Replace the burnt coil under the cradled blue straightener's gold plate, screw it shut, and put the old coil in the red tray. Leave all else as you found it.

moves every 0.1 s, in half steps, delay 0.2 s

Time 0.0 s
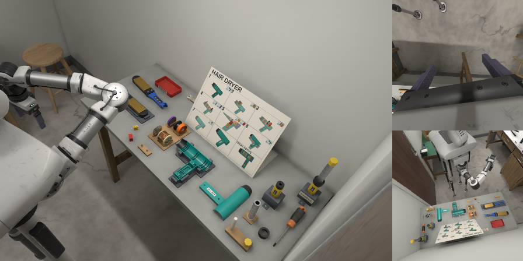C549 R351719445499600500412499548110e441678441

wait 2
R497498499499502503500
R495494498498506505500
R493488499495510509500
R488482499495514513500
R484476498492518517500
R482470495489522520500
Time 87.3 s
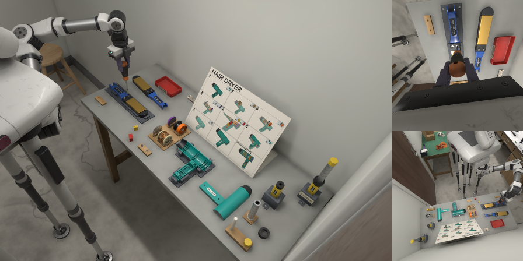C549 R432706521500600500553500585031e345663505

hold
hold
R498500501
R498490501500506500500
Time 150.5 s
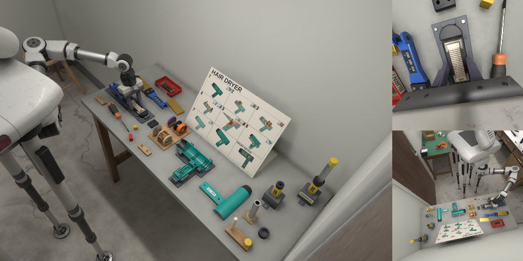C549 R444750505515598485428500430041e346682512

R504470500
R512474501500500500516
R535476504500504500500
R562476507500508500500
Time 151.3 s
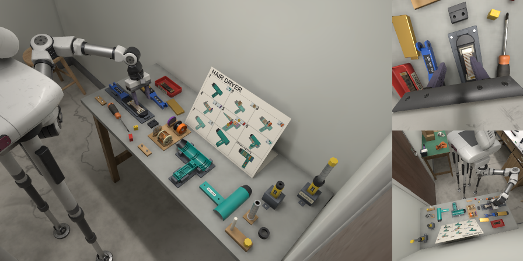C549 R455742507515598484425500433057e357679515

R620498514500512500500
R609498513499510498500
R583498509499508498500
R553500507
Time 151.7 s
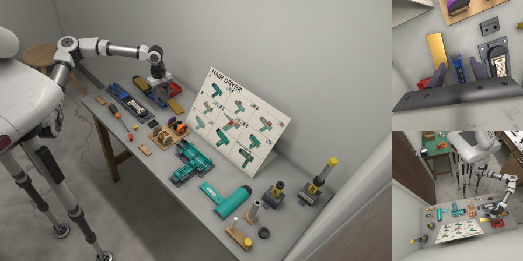C549 R479741510513598482420499440057e382682517

R526502504502502499500
hold
R501502502
hold
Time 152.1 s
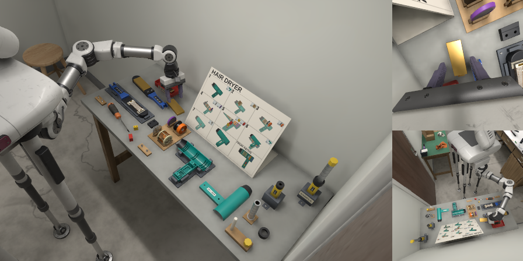C549 R492741511512597481418499443057e395684515

hold
R501520502
R502540504
R502558504
R501558502
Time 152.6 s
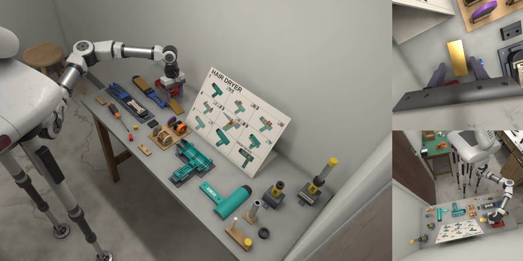C549 R492742512513598482418500443057e395685515

R499546503
R499530503
R500514500
hold
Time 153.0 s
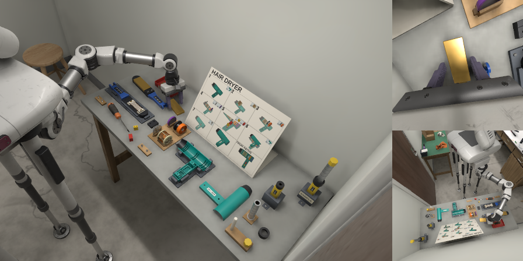C549 R492753512512598482418500443057e395690516

R500500500
R501498502500500500483
hold
R500500500
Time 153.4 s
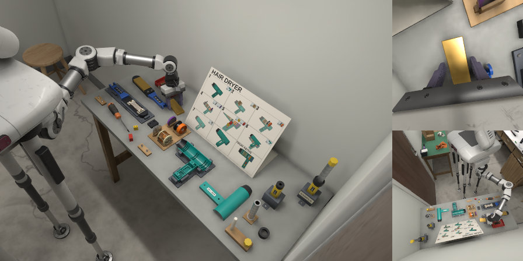C549 R492755512512598482418500443057e395691516

hold
hold
hold
R500490500500500500495
R500476500
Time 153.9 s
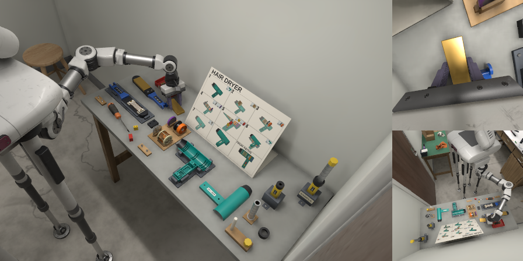C549 R492755512513597482418500443044e395691516

R500464500
R496460500
R474454496500498500500
R445452494500494500500
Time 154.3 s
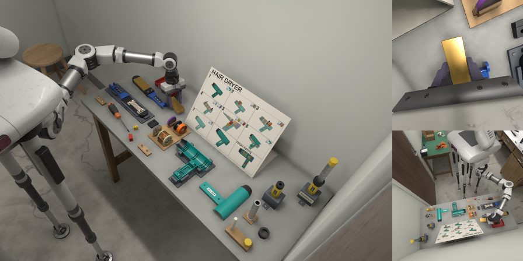C549 R492750512513597482418500443043e395689516

R406464491500490500500
R378482487498488501500
R361498483498486501500e361474498
R359502484499486503500
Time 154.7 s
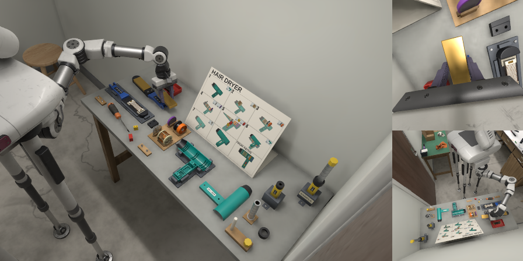C549 R479742511514598483420500439043e384684517

R368506484501486502500
R387512487499488503500
R422516491498492501500
R456518495
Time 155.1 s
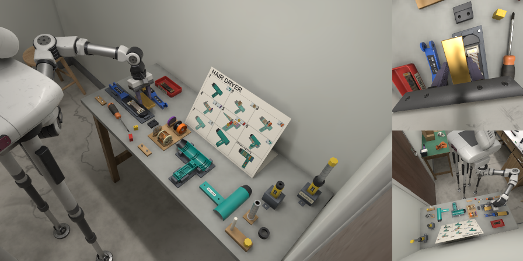C549 R452743507515598484427500432043e357679515

R483512497
R496508500
hold
hold
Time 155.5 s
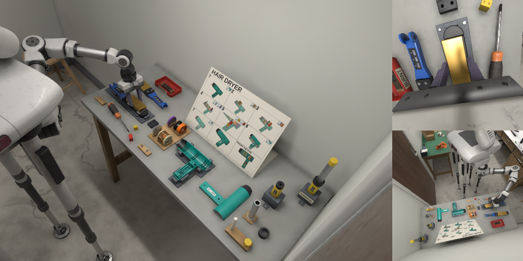C549 R444746506515598484428499430043e346680512

R500500500
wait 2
R498502496
R496504495
R497508497
R497512499
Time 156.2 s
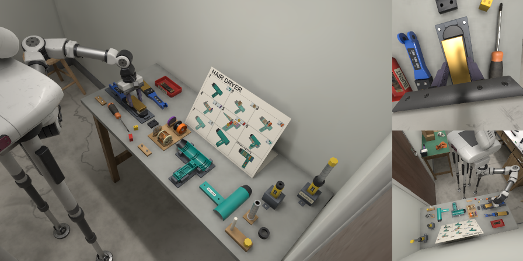C549 R444746506515598484428499430043e346680512

R499514498
R501514497
R502512499
R500512500
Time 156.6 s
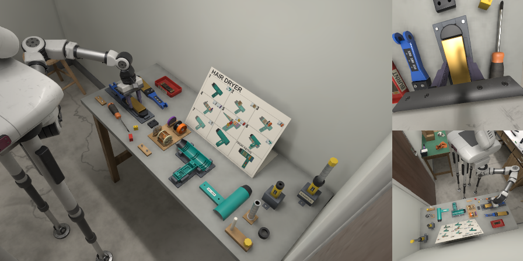C549 R443749505515598484428499430043e345681512

hold
hold
R500506500500500500514
hold
hold
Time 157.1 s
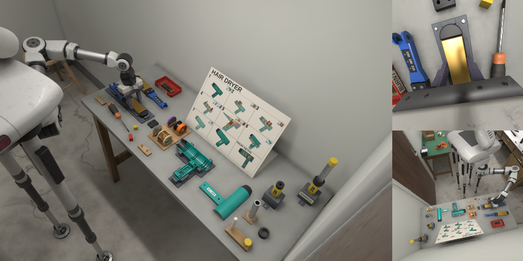C549 R444750505515598484428500430043e345682512

hold
R500496500
R500484500
R502474499
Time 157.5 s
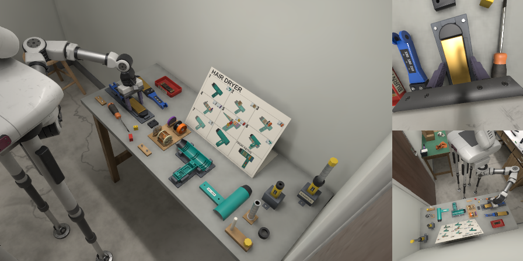C549 R443751505515598484428500430057e345682512

R505468496
R512470488499500498500
R536472462496500495500
R562476433492500492500
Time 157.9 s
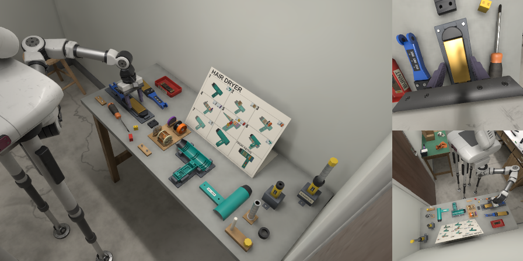C549 R444746505515598484428500430057e345680512

R585482410490500491500
R590490403489500490500
R574494421491500491500
R550496445495500494500
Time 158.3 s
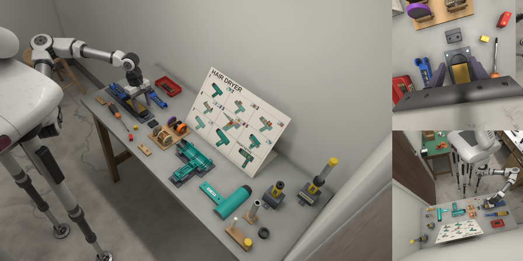C549 R457741491520596479428500430057e354679514

R525500473
hold
hold
R501502502
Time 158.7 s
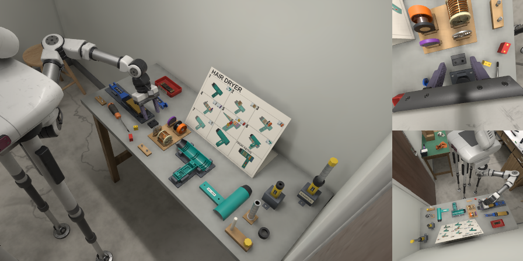C549 R466741482523594476428500430057e365679516

R500502500
hold
hold
hold
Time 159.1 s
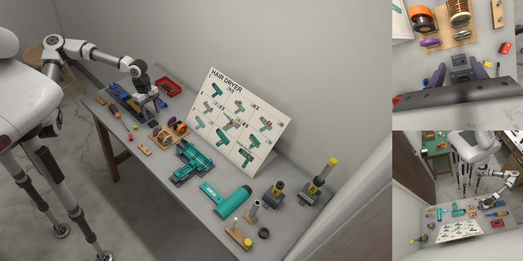C549 R466741482524594476428500430057e365680516

R500518500
R500538500
R500556500
R500560500
R500548500
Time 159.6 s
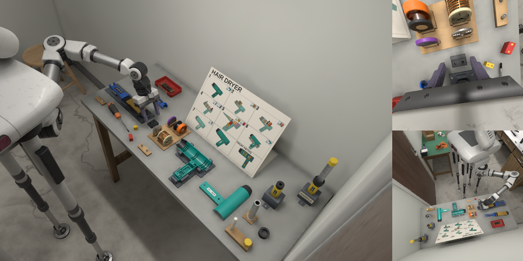C549 R466746482524594476428500430057e365681516

R500532500
R500514500
hold
hold
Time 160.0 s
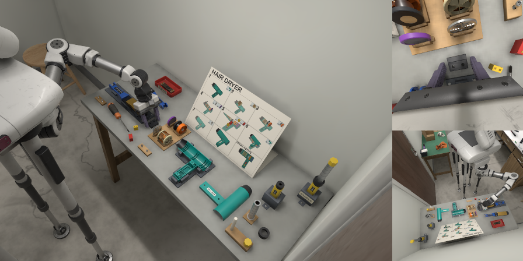C549 R466755482524594476428500430057e366685517

R498500501500500500482
hold
R500500500
hold
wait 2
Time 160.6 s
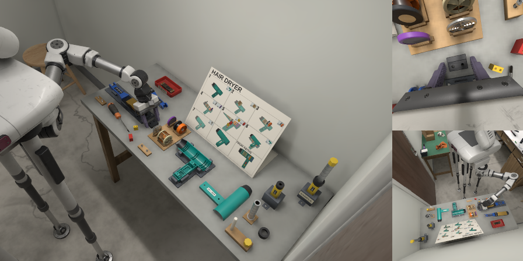C549 R466755482524594476428500430055e366686517

hold
R500500500500500500495
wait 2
R500488500500500500504
R500476500
R500468500
R499468503
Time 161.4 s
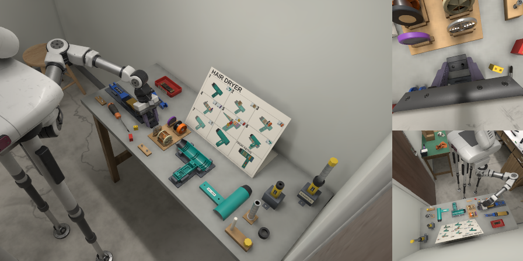C549 R466754482524594476428500430043e366686517

R490458511
R477450523
R457458546
R438476567
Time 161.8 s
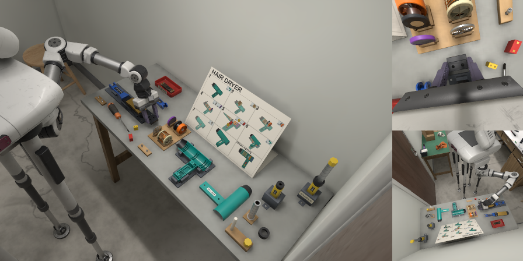C549 R466747482524594476428500430043e365683517

R421492583
R415498588
R414500591e414510475
R415502590501500502500e425510474
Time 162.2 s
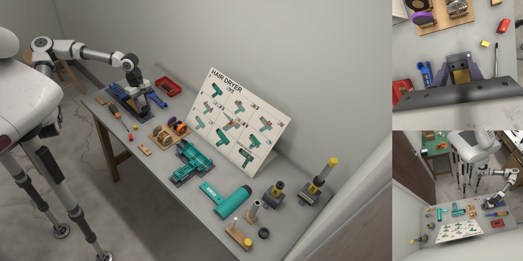C549 R454741494524594476428500430043e351683514

R425506582
R436510568
R457512546
R475512527
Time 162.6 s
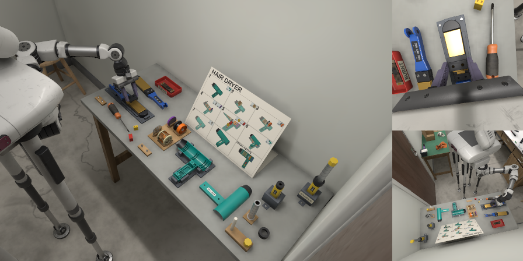C549 R437742511524594476428500430043e335686509

R491508510
R497504503
R500502500
hold
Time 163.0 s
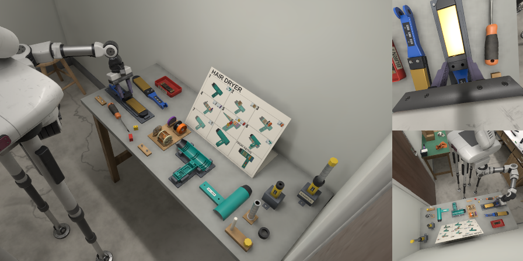C549 R431744518523594476428500430043e331688507

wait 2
R500504500
R500510500
R500512500
R500512500
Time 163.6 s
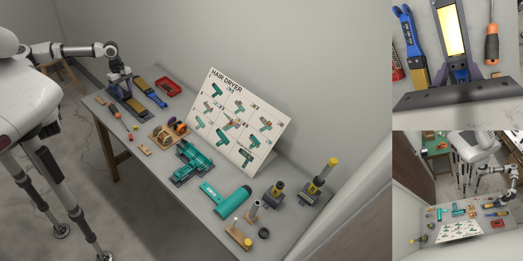C549 R431745518523594476428500430043e331688507

R500508500
R500506500
R500506500
R500508500
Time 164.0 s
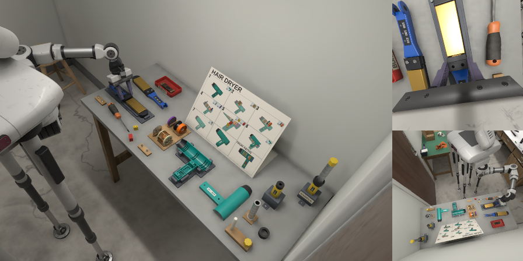C549 R431747518523594476428500430043e331689508

R500510500
R500512500
R500510500
R500508500
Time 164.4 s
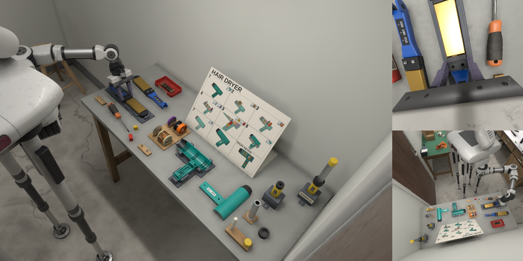C549 R431748518523594476428500430043e331690508

R500504500
hold
hold
R500500500500500500514
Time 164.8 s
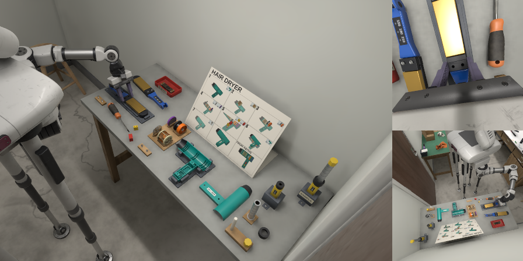C549 R431750518523594476428500430043e331691508

hold
hold
hold
R500498500
R500486500
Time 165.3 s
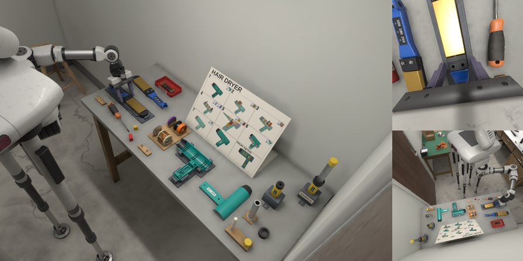C549 R431750518523594476428500430057e331691508

R500474500500502500500
R496468500503508501500
R488470499506518499494
R472478497513544499500
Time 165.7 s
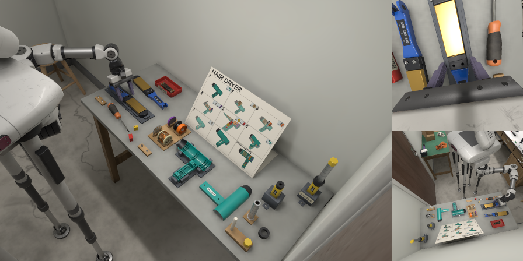C549 R431747518523594476428500431057e331690508

R454486494520572500500
R442494493522594501494
R438500493522602501494
R436500494519606503494
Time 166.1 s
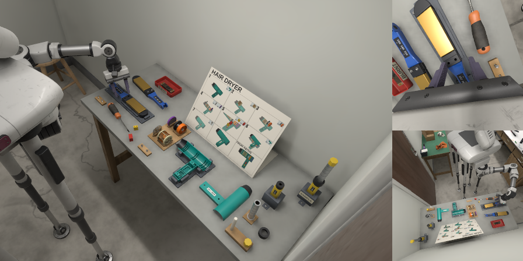C549 R425743517515597479408506461049e329689507

R436502494516606506494e479500487
R433504493510602509494
R433508493506592508494
R440512494503572507494
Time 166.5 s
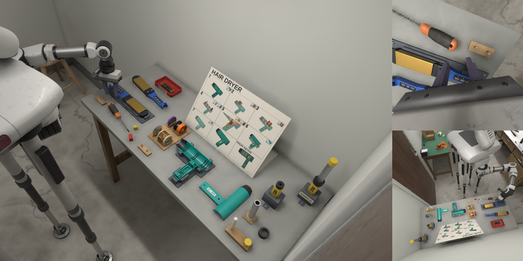C549 R412743515500599486405505532037e325690504

R454512494502550505494
R474510496502526504494
R491506500498510501494
R498504501498502501494
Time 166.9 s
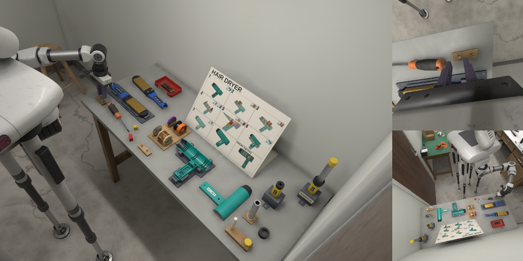C549 R401745514490599491429500571025e319692501

R500502500500498500497
hold
hold
hold
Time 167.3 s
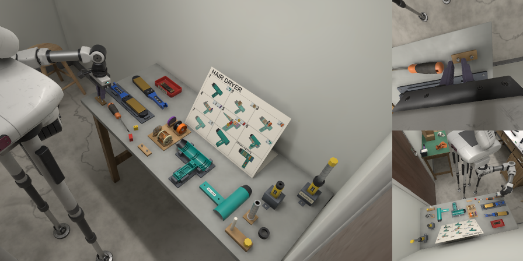C549 R400746514490599490430500571018e319692500

R501512502
R501524502
R500530500
R500524500
R500514500
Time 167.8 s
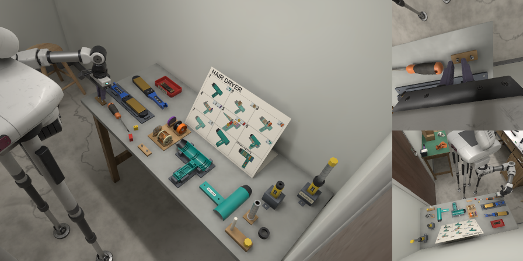C549 R400748514490599490430500571018e319694500

hold
hold
R500500500500500500496
hold
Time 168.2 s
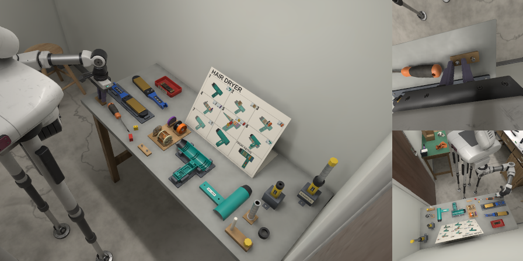C549 R400751514490599490430500571018e318695500

hold
R500500500500500500496
hold
R500500500500500500497
hold
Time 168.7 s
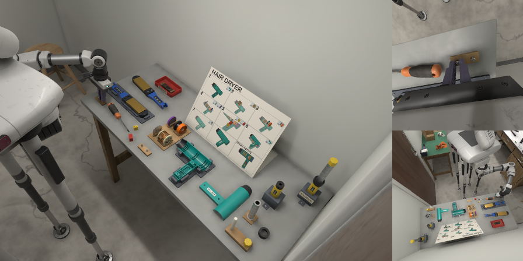C549 R400751514490599490430500571010e318695500

hold
hold
R499500498500500500497
hold
hold
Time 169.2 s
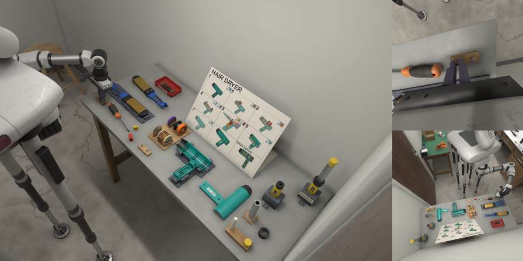C549 R400751514490599490430500571008e318695500

hold
R501488502
R503474503
R520466504
R543468507
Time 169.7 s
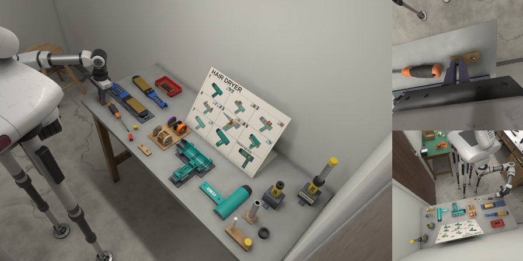C549 R400750514490599490430500571007e318695500

R575470515
R599474521
R608484522
R602496518
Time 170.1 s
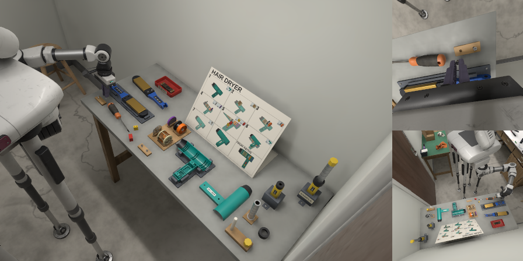C549 R408744516490599490430500571007e326691505

R582502516
R560502513
R534502507
R513504501
